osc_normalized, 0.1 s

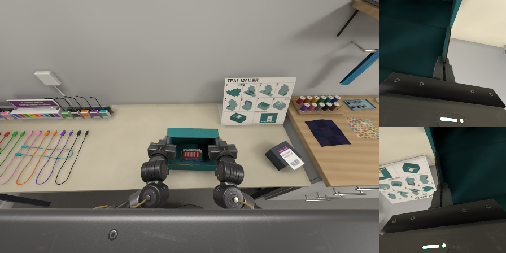R 462 -133 193, 90 3 -44, -4 100 -2, 2. L 468 107 192, 89 -8 -44, 10 100 2, 2. Base. Head 0 55. Camera 122 0 786, 57 0 -82, 0 -100 0

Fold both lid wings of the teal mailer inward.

[-0.037, 0.005, -0.030, 0.017, -0.091, -0.048, 1.00, -0.038, -0.007, -0.028, -0.022, -0.090, 0.048, 1.00, 0.000, 0.000, 0.000, 0.000, 0.000]
